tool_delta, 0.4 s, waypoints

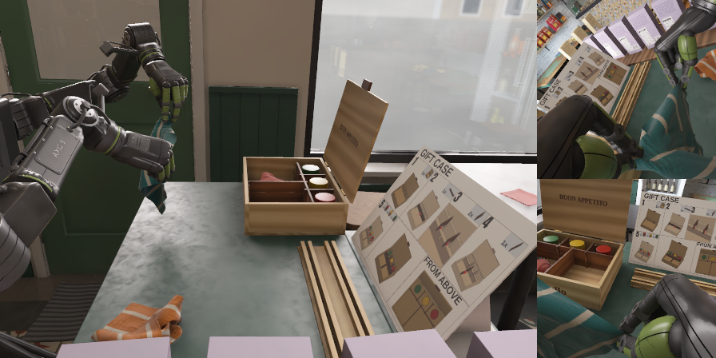R -215 331 809, 9 84 54, 99 -12 1, 0, tips 11 42 124, 17 50 125, 6 45 63, -10 43 56, -22 42 51. L -238 248 974, 11 99 -11, -71 16 69, 0, tips 12 -43 125, 24 -47 124, 7 -54 127, -10 -43 56, -22 -42 51. Base. Camera 1347, 1 38 92, 100 -4 0

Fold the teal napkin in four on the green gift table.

R506499466500484492501t506515494i504480491m500500500r500500500l500500500 L499501503501496476500t507470486i495511495m497517490r500500500l500500500 B500500500
